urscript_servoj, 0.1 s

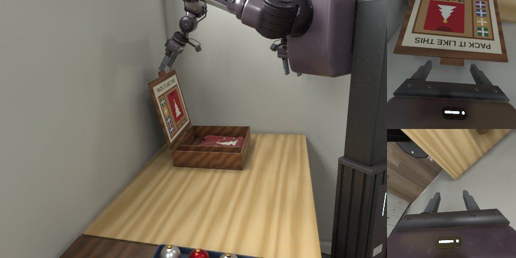R joints 137 21 -136 125 -60 21 -96, 390 -171 342, 2 -22 -98, 100 9 0, 56. L joints 118 29 -126 75 -74 -7 -1, 667 321 412, 40 41 -82, -72 69 0, 96. Torso joints 851. Base. Camera -635 876 604, 84 -43 -33, -48 -88 -8
servoj([2.3941, 0.3745, -2.3757, 2.1868, -1.0414, 0.3745, -1.6681]) # right
rq_move(125) # right
servoj([2.0553, 0.5046, -2.2038, 1.3171, -1.2921, -0.1148, -0.0199]) # left
rq_move(32) # left
set_torso([0.851])
set_base([0.000, 0.000, 0.0000])

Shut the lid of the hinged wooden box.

servoj([2.0431, 0.5107, -2.2198, 1.3086, -1.2682, -0.1230, -0.0273]) # left
